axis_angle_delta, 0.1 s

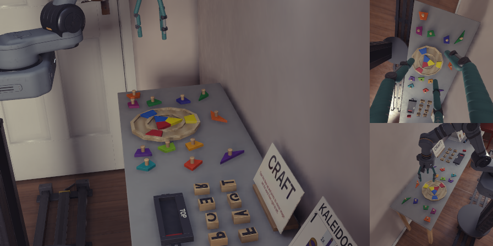R 503 274 316, 2 3 -100, 54 84 4, 94. Base. Camera 361 -1575 872, 11 89 -44, 99 -15 -4

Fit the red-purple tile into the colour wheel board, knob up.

position: -2.2 1.7 -1.3; rotation: -0.02 -0.01 1.00 22.5; gripper: 5.4
base: 0.0 0.0 0.0
